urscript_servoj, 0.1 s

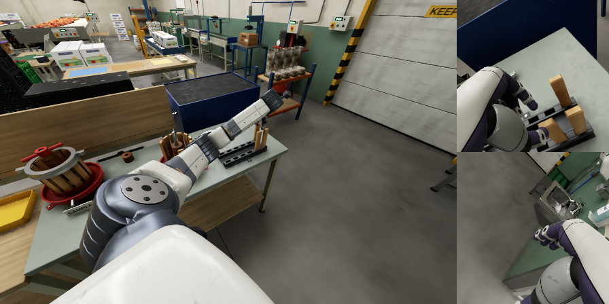R joints 112 67 -60 90 -96 106 -159, 492 -427 548, 0 0 -100, 100 0 0, 96, tips 15 -12 123, 21 106 124, 4 106 125, -13 107 122, -28 104 102. L joints 53 39 -28 71 12 -95 86, 679 489 194, 23 -4 -97, -17 -99 0, 15, tips 15 -26 124, 15 -68 126, 6 -43 74, -10 -40 66, -22 -39 59. Torso joints 731. Head 50 43. Camera 105 63 649, 48 56 -68, 76 -65 0
servoj([1.9577, 1.1733, -1.0494, 1.5775, -1.6732, 1.8521, -2.7785]) # right
rq_move(0) # right
set_thumb([0.015, -0.012, 0.123]) # right
set_index([0.021, 0.106, 0.124]) # right
set_middle([0.004, 0.106, 0.125]) # right
set_ring([-0.013, 0.107, 0.122]) # right
set_little([-0.028, 0.104, 0.102]) # right
servoj([0.9261, 0.6735, -0.4946, 1.2401, 0.2122, -1.6563, 1.4959]) # left
rq_move(216) # left
set_thumb([0.015, -0.026, 0.124]) # left
set_index([0.015, -0.068, 0.126]) # left
set_middle([0.006, -0.043, 0.074]) # left
set_ring([-0.010, -0.040, 0.066]) # left
set_little([-0.022, -0.039, 0.059]) # left
set_torso([0.731])
set_head([0.8650, 0.7423])

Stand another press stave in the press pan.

servoj([1.9574, 1.1739, -1.0490, 1.5775, -1.6723, 1.8520, -2.7782]) # right
servoj([0.9055, 0.6638, -0.4938, 1.2240, 0.2008, -1.6227, 1.5103]) # left
set_thumb([0.016, -0.026, 0.124]) # left
set_little([-0.021, -0.039, 0.059]) # left
set_head([0.8633, 0.7422])
